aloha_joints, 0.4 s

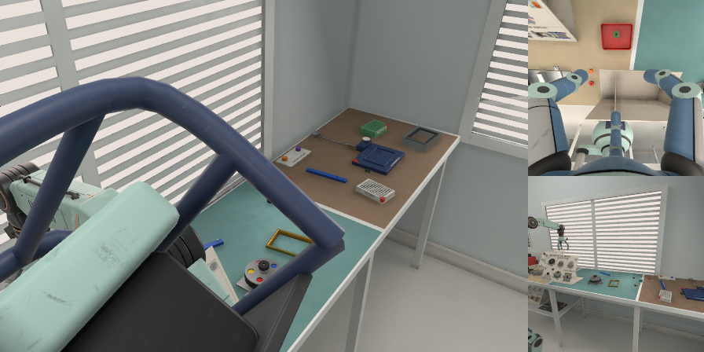R joints -7 35 59 0 82 118, 598 77 315, -1 0 -100, -36 -93 0, 89, tips 0 -53 146, 45 26 147, -46 26 146. Torso joints 317. Base. Camera -173 287 1017, 57 -63 -53, -74 -68 1
[-0.130, 0.609, 1.035, -0.008, 1.429, 2.066, 0.63, 0.000, -0.053, 0.146, 0.045, 0.026, 0.147, -0.046, 0.026, 0.146, 0.317, 0.000, 0.000, 0.000]

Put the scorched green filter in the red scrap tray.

done
